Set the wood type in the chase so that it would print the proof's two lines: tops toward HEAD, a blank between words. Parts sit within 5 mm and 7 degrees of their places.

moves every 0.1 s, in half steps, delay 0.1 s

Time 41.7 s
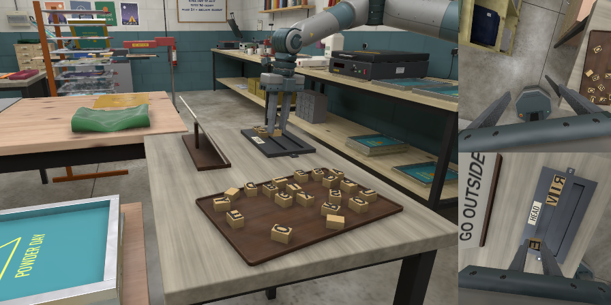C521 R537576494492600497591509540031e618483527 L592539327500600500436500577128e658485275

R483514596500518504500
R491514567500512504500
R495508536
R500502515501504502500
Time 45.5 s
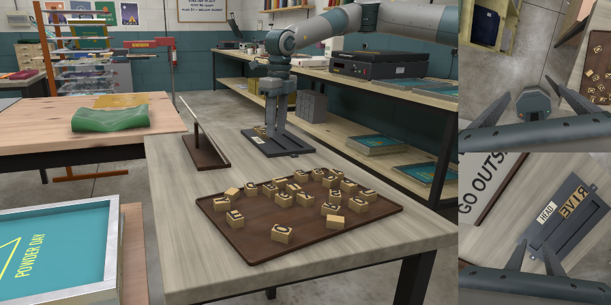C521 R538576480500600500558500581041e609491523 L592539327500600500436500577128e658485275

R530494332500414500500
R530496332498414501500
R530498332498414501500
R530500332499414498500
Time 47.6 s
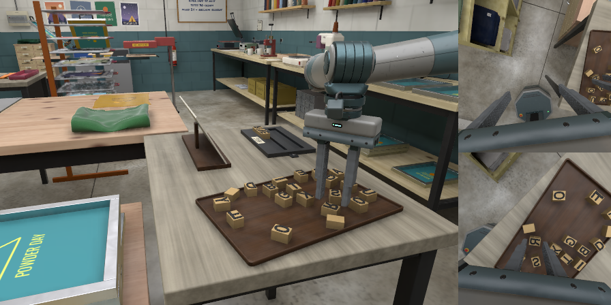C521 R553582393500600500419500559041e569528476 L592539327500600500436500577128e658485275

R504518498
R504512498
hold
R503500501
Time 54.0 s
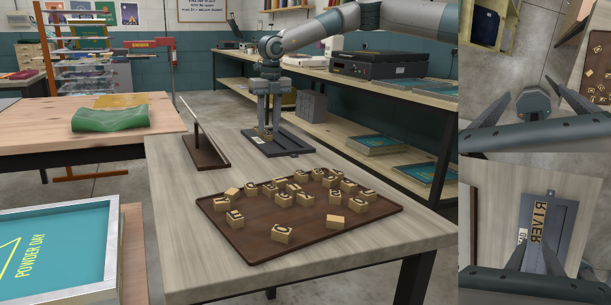C521 R534580508500600500597500525041e614486525 L592539327500600500436500577128e658485275

R519480371500516500500
R520482353500518500500
R523484346500520500500
R523488341500520500500
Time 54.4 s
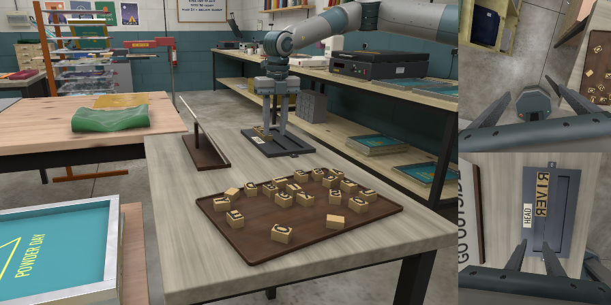C521 R537577484500600500599500516041e610489523 L592539327500600500436500577128e658485275

R524490343497520499500
R524492343497520499500
R524494343497520499500
R523496341500520500500
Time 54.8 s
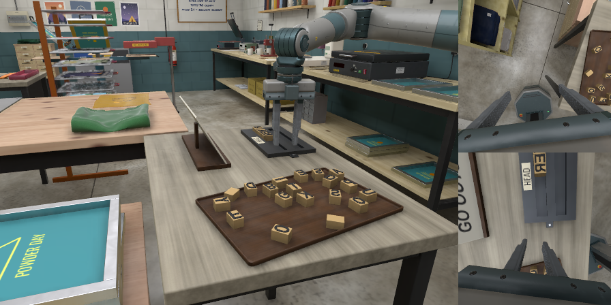C521 R541576456500600500600500503041e598499516 L592539327500600500436500577128e658485275

R523498341500520500500
R523500341500522500500
R524500343498522501500e413582393
R524504343498520501500
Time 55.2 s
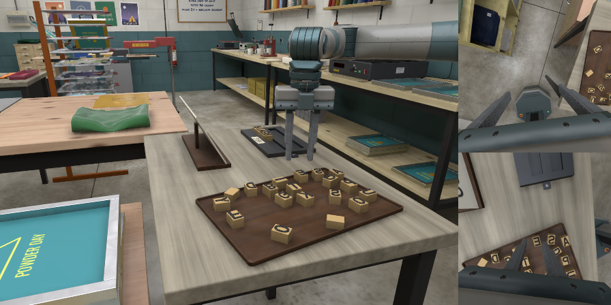C521 R544576432500600501600500492041e586512505 L592539327500600500436500577128e658485275

R524506343498520501500
R524508343500520500500
R522512355500518500500
R520512369500516500500e454540378
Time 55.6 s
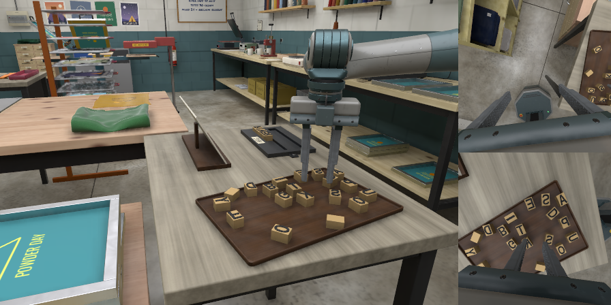C521 R549577400500600500597500478041e570527477 L592539327500600500436500577128e658485276

R517514400498512501500e468516407
R513512432498510501500e480506435
R509508464e490502470
hold
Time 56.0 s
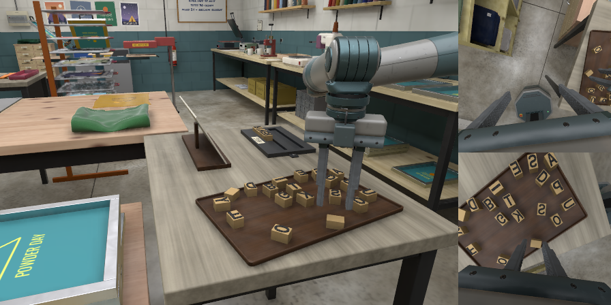C521 R551580383500600500596500470041e565529464 L592539327500600500437500577128e658485275

hold
hold
hold
hold
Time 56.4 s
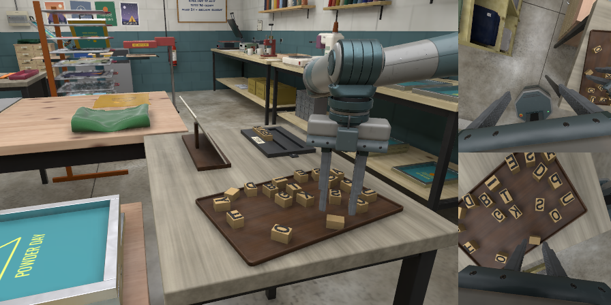C521 R551580382500600500595500470041e565529464 L592539327500600500436500577128e658485276

R502510499
R502524499
R503530501
R503526501
R503518501
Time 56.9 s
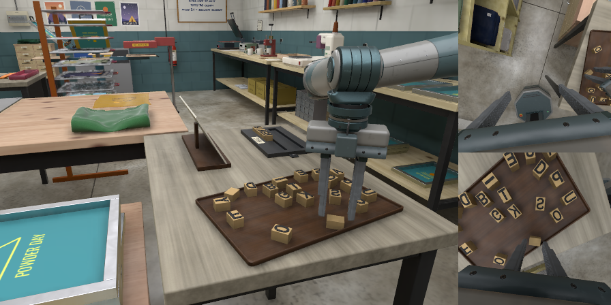C521 R551584382500600500595500470041e566531465 L592539327500600500436500577128e658485275

R503512501
R502504499
hold
hold
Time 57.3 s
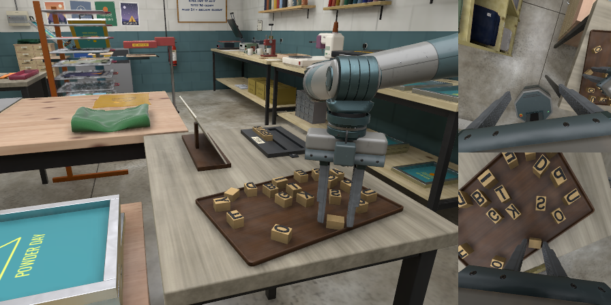C521 R551587382500600500595500470041e566532465 L592539327500600500436500577128e658485275

R504498498501500502460
hold
hold
hold
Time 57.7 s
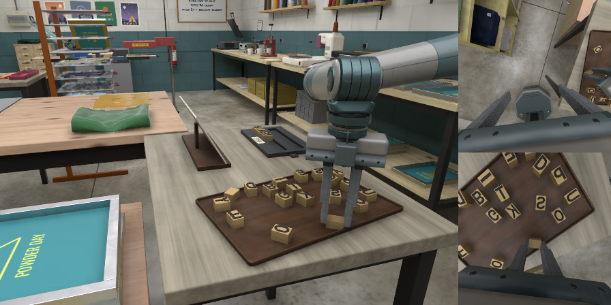C521 R551587382500600500595500470031e566532465 L592539327500600500436500577128e658485275

R503498501
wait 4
R503498501
hold
hold
R503484501
R503470501
R502454499
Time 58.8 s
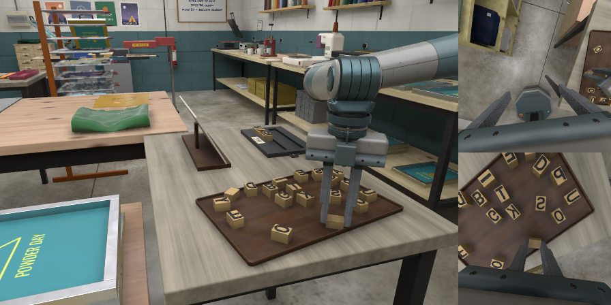C521 R551587382500600500595500470031e566532465 L592539327500600500436500577128e658485276

R502448504
R500456522500498500500
R496468547500494500500
R492478581500488500500
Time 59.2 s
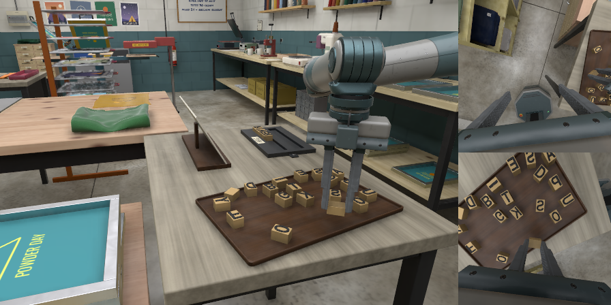C521 R551578384499600500596501471031e566527468 L592539327500600500437500577128e658485275

R489482610499484503500
R486484640500482504500
R486486655500480504500
R483488665502478504500
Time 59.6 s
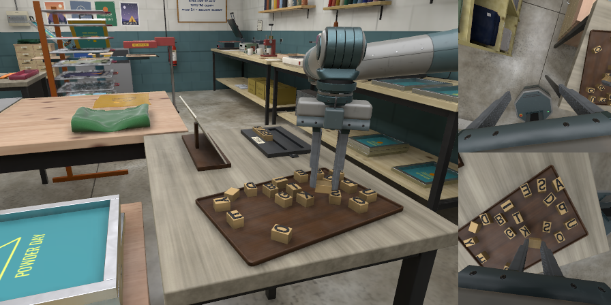C521 R548575405498600499598502480031e575520489 L592539327500600500437500577128e658485275

R482490667500478504500
R482492667500478504500
R482494667500478504500
R481498665502478506500
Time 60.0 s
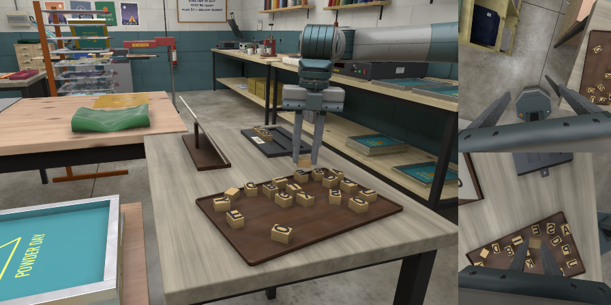C521 R545574434495600498600504494031e592505512 L592539327500600500436500577128e658485275

R480500666500478506500e596424571
R480504668500478506500
R482504667500478506500
R482508667502476506500
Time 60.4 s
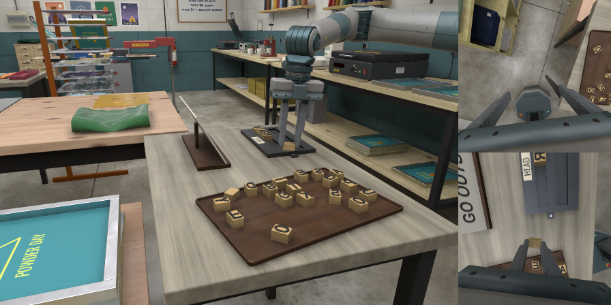C521 R540575464493600497599508507031e610491524 L592539327500600500436500577128e658485275

R481510665502476506500
R484512656502478506500
R486514640502482506500e535494516
R489514606502486506500e522502511
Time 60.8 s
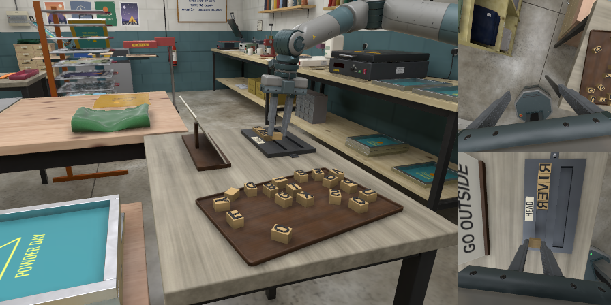C521 R537577493490599496597510521031e620486528 L592539327500600500436500577128e658485275

R494512574502490504500
R497508540
hold
hold
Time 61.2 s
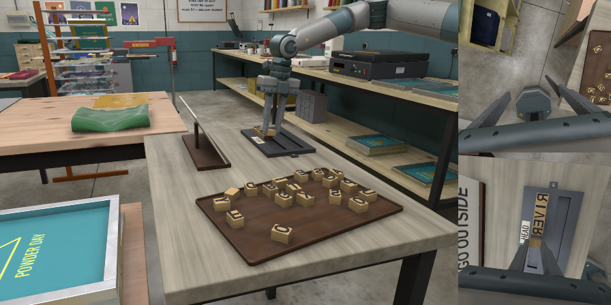C521 R535580506489599496596512527031e622486529 L592539327500600500437500577128e658486275

hold
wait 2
R504496498
R503496497
hold
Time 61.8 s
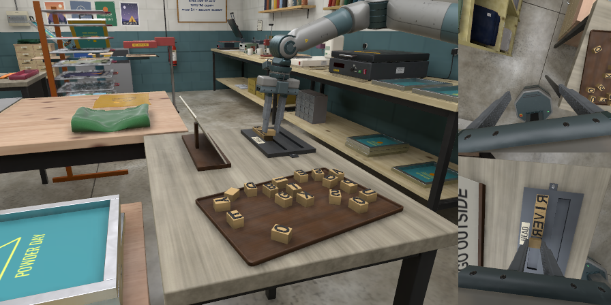C521 R535580506488599496596512527031e622486529 L592539327500600500436500577128e658485275

hold
hold
R502508499
R504518498
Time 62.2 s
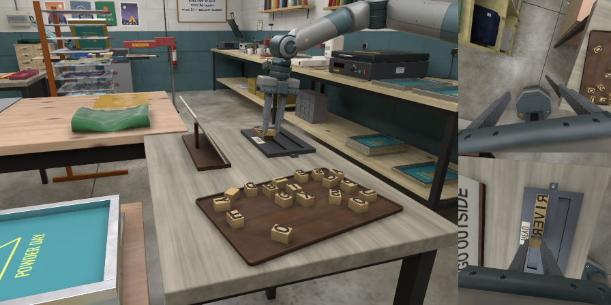C521 R535580506488599496596512527031e622486529 L592539327500600500436500577128e658485275

R503524501
R503520503
R505512502
R509506501502498499500
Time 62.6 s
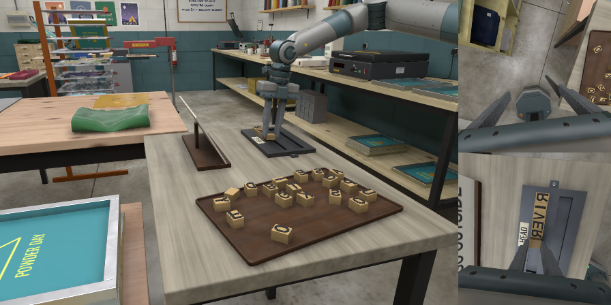C521 R535584506488599496596512527031e621487529 L592539327500600500436500577128e658485275

R509502501503498492500
R504502500505500485500
R501506502505500481500
R500508504504500483500
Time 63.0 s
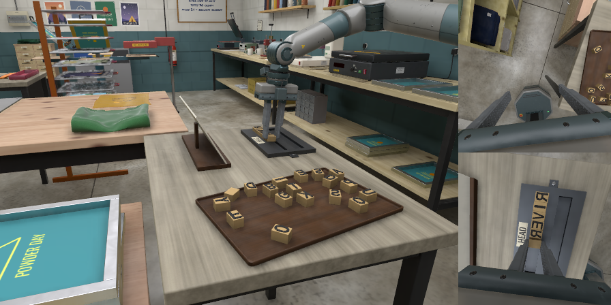C521 R536585506496600499596504527031e617488527 L592539327500600500436500577128e659485275

R500506504
R500502504503500497510
hold
hold
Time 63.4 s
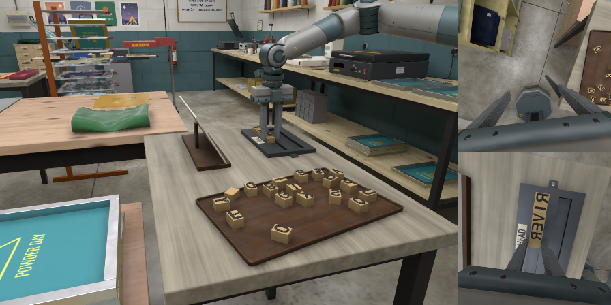C521 R535587507500600500596500528041e614490526 L592539327500600500437500577128e658485275

hold
hold
hold
R504476500
R503458497498502501500
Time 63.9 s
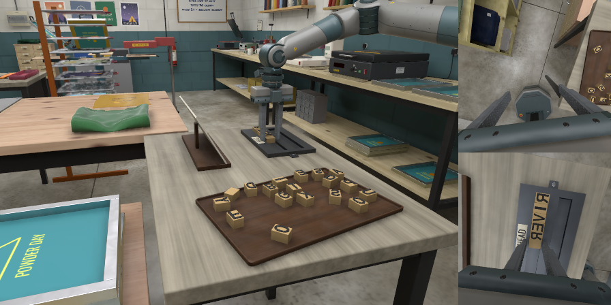C521 R535586507500600500596500528041e614490526 L592539327500600500436500577128e659485275

R498452479498512501500
R490462454500524500500
R483472421500540500500
R473478392500554500500
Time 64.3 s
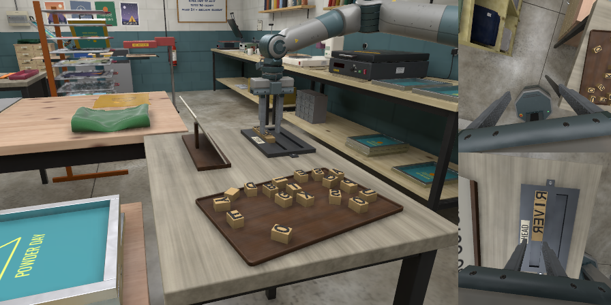C521 R533579500500600500599500515041e612490525 L592539327500600500436500577128e659485275

R469480366500568500500
R465482350500576500500
R463484342500582500500
R463488340500584500500
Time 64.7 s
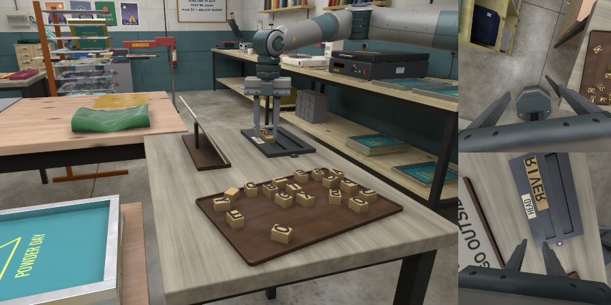C521 R527576475500600500596500471041e600498518 L592539327500600500436500577128e658485275

R462494338500584500500
R462498338501584502500
R462504338501584502500e407574393
R463506340501584502500e414564386
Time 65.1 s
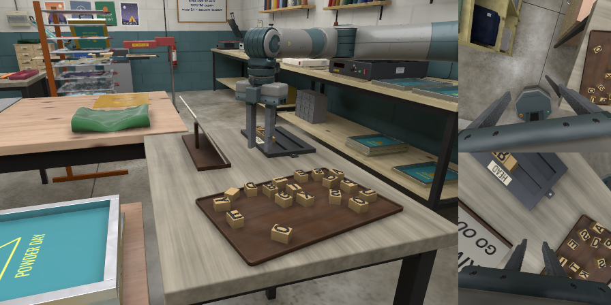C521 R520576446501600500569500427041e583513502 L592539327500600500437500577128e658485275

R465510350499578503500
R469514368499570503500
R478518399500554500500
R484516429500538500500
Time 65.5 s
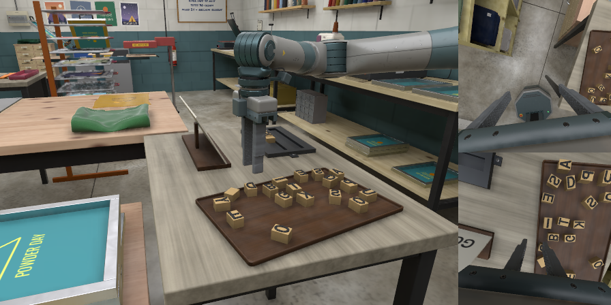C521 R514579421500600500531500405041e572521483 L592539327500600500436500577128e658485275

R493510462
R498504486499508503500
hold
hold
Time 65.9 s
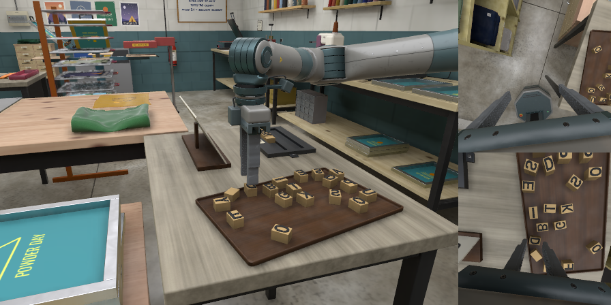C521 R512580417500600500522500403041e570523479 L592539327500600500437500577128e658485275

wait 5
R503496501
hold
hold
R504510500500502500500
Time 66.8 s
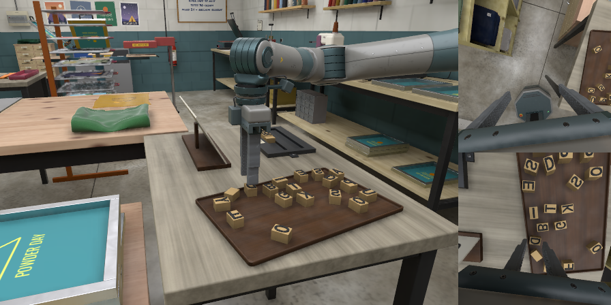C521 R512580417500600500523500403041e570523479 L592539327500600500436500577128e658485275

R504524500
R504530500
R502526499
R502516499
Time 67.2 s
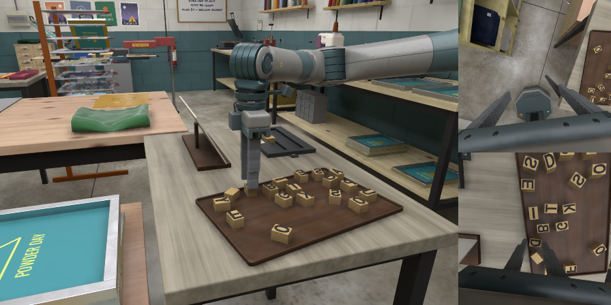C521 R512585417500600500522500402041e570525479 L592539327500600500436500577128e658485275

R502510499
hold
hold
hold
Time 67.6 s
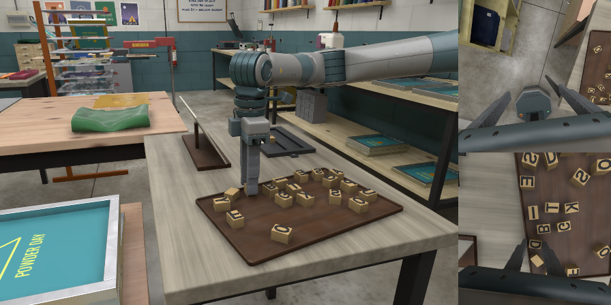C521 R512587417500600500522500402041e570525479 L592539327500600500436500577128e658485275

R504498498500500500460
hold
hold
R503498501
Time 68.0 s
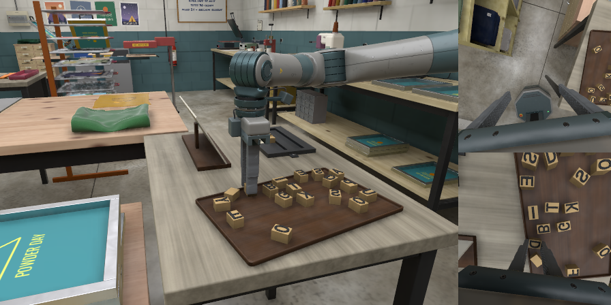C521 R512587417500600500522500402031e570525479 L592539327500600500436500577128e658485275

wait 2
R503484501
R503470501
R502454499
R505448502500498500500
R509454518501490502500
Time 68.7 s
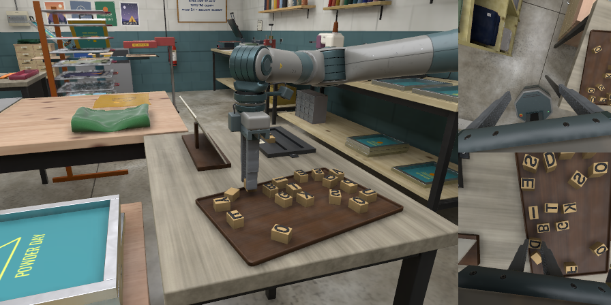C521 R512582417500600500522500402031e570523479 L592539327500600500437500577128e658485275

R515464541501476502500
R524476574499460503500
R532480599499446503500
R540484624500432504500
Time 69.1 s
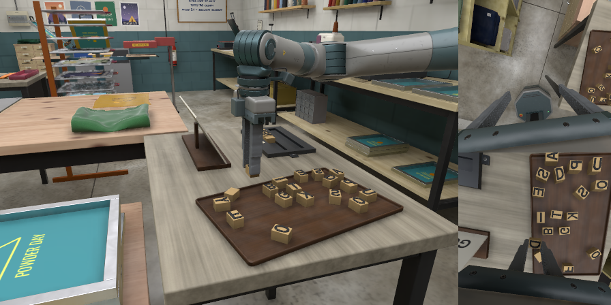C521 R515576426499600500538500407031e575519490 L592539327500600500437500577128e658485275

R545484637500424506500
R547488645500418506500
R547492647502416506500
R547498647502416506500
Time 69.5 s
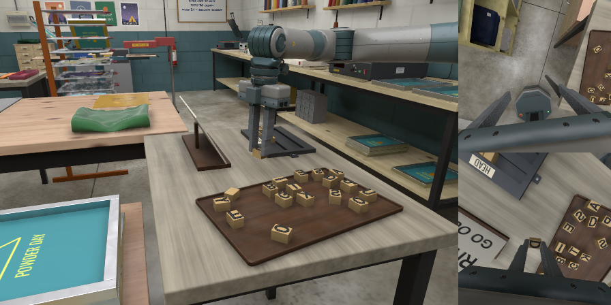C521 R521574447495600499571502430031e587510506 L592539327500600500437500577128e658485275

R548502649505416507500e601420577
R546506650506416508500
R547510647506418508500
R544512638505424507500
